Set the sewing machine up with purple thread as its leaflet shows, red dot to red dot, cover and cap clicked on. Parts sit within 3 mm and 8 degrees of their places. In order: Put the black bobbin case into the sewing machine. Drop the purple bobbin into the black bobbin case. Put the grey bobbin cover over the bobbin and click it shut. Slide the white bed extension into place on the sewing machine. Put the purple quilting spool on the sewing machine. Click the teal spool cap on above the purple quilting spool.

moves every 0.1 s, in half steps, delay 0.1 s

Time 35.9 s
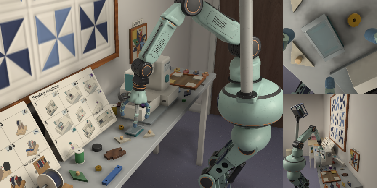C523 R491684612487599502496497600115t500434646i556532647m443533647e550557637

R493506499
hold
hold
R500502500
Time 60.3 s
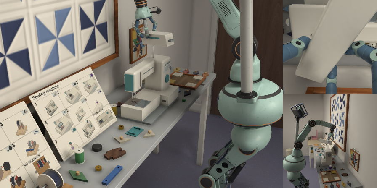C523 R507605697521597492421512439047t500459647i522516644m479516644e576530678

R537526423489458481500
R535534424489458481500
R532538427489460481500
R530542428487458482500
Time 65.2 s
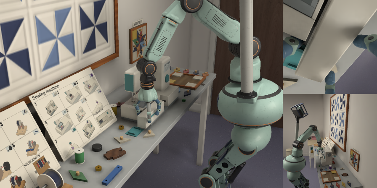C523 R508686623505600501589496455080t500451647i541524646m459524646e551553643

hold
R501498497504500503500t500498500i502501500m498501500
R500494496511498504500
R500490491519496507500t500499500
R500484487525496510500
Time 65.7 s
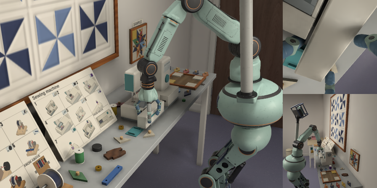C523 R508685623503600505589499455083t500450647i542525646m457525647e552552642

R501480484530494512500
R499480483531494514500
R496480482532494516500
R494482483531494514500
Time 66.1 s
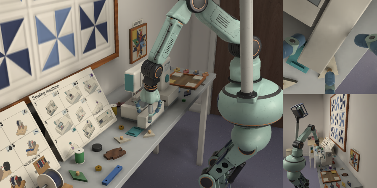C523 R508681620494597525590516461084t500450647i543525646m457525646e555551633

R486488484526494512500
R476494487518496509500
R471502498511498504500
R470506512
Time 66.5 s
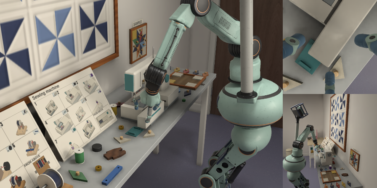C523 R504678617484589542590531468084t500450647i543525646m457525646e556554626

R482506528501500502500
R498504538
R510502544
R517500545
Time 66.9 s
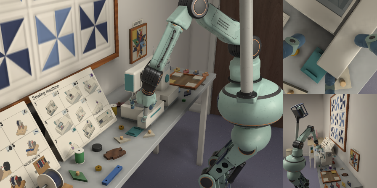C523 R500679622483588544589532469084t500450647i543525646m456525646e554556628

R516500543
R516500539
R515498533
R514500529
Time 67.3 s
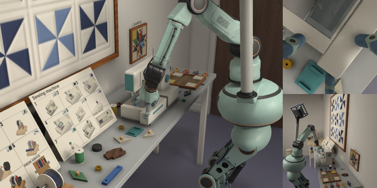C523 R504679632483588543589532469084t500450647i543525646m456525646e555552633

R510500522m501500500
R508500516
R505500511
R503500507
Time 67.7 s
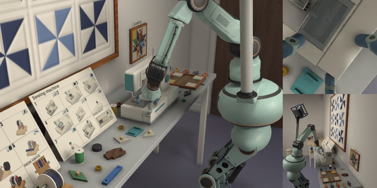C523 R506679637483588543589532469085t500450647i543525646m455525646e555550635

Rm504500500
hold
R497500495m507499501
R496496486
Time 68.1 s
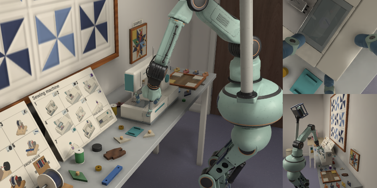C523 R506679637483588543589533469086t500450647i543525646m453525646e555550636

R494486483m507499500
R495476480
R498468481m499500500
R501464484m497500500
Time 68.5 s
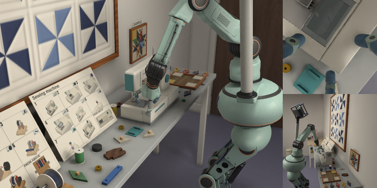C523 R505676634483588544589532469082t500450647i543525646m460525647e556549634

R504466489
R503476492
R502488495
R502496499
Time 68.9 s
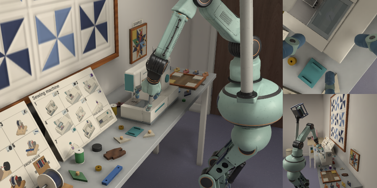C523 R506669631483588544589533469083t500450647i543525646m457525647e560545635

hold
R500500500
R500500500t500506500i495497501m505497500
R504494505499506498500t500512500i490493501m510494500
R511486510496516495500t500512500i490494500m510494500
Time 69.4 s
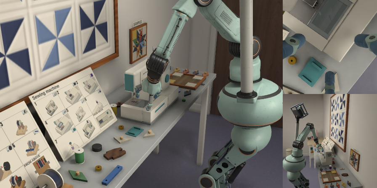C523 R506669631483588544589532469081t500451647i542525646m458524647e560545635

R521474517492530493500t500504499i494496499m506497499
R530464526489542490500t500516496i480489494m520489494
R535454532484552485500t500506499i493496499m507496499
R538450538482558484500t500515496i484490494m517490494
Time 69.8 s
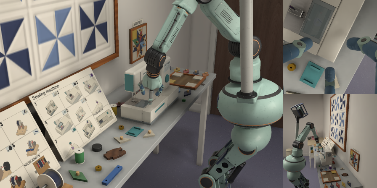C523 R511664635496591541582526449053t500464646i529517645m471517645e562541639

R536446543479562483500t500494502i508505503m492505503
R530448550477560484500
R524450557475560485500
R522450565474562488500
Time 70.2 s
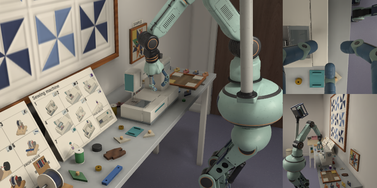C523 R519653643521595522554508416046t500468646i526515646m474515646e567535651

R519450573473562490500
R519452577474562492500t500499500i501500500m499500500
R519456579473560495500
R520456581472560497500
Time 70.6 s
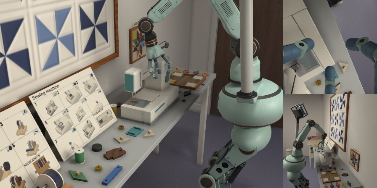C523 R524642658531595491510487401055t500464646i531518647m469518647e574530665

R521458583473562499500
R524462584477562502500
R527466582478560504500
R527468580477560507500
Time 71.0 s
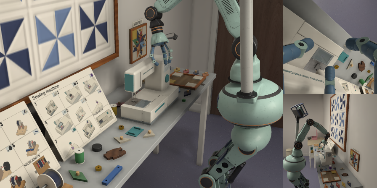C523 R528633675518590460466467412056t500464646i531518647m469518647e583526677

R529472577477560507500
R530478574477560508500
R530482570478560510500
R531486567479560512500
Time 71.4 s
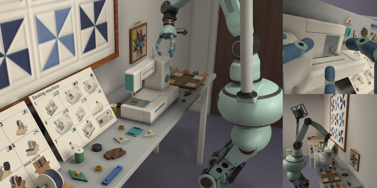C523 R533626692490581442434451443056t500464646i531518647m469518647e593523683

R531494565479560512500
R529500562479560512500
R526508561479562512500
R523514558481562511500
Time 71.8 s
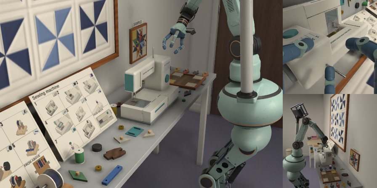C523 R539624706455568442423438487056t500464646i531518647m469518647e600522687

R520524557480562509500
R519534555480562509500
R515546555479562508500
R511558557478560504500
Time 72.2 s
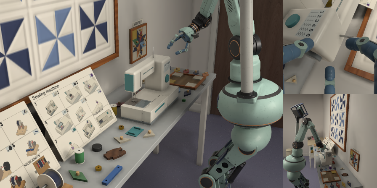C523 R543629719427556461432434532056t500464646i531518647m469518647e603524694

R508572556478558499500
R506582550479556497500
R502594546481552493500
R500598542482544491500
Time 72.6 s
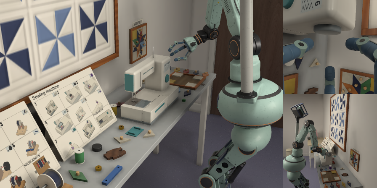C523 R545644732414550487456442569056t500464646i531518647m469518647e602531708

R498602534484538490500
R497604528487534486500
R499596521489530485500
R500584513491524486500
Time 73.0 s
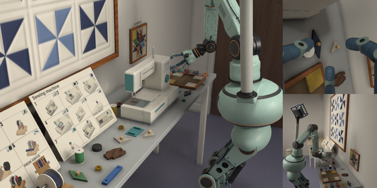C523 R545666741418556506475455586056t500464646i531518647m469518647e595545722

R499558507493516490500
R499534503497508495500
R500516500499504498500
hold
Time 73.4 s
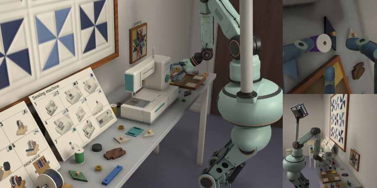C523 R545679743423562513484461590056t500464646i531518647m469518647e590554728

hold
hold
hold
R494504501
R487512501501500497500
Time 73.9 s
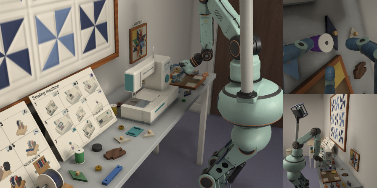C523 R545680743423563514484461591056t500464646i531518647m469518647e590554728

R477522502
R470528503
R469528504
R473524504
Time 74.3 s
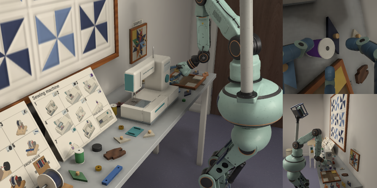C523 R541684743424563514484461591056t500464646i531518647m469518647e585558728

R483516501
R491508500
hold
R498500501
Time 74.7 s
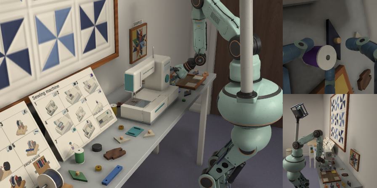C523 R537688744424563514484461591056t500464646i531518647m469518647e582562729

Rt500506500i494497500m505497500
Rt500512500i489494500m511494500
Rt500512500
Rt500503499i495497498m505497498
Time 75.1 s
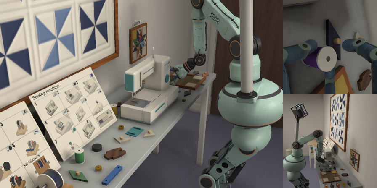C523 R536688744424563514484461591041t500472647i524514647m475515647e582562729

Rt500503498i495497497m507495496
Rt500506497i493496496m510492495
Rt500508497m508493496
R500498500t500510497i494497498m507491497
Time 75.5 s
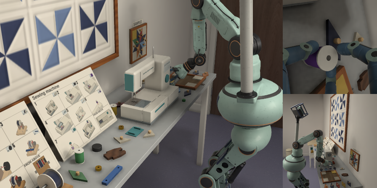C523 R536688744424563514484461591033t500472646i517510644m479515646e582562729

R500494500
R502486499m506490497
R502480499m507489496
R500476500
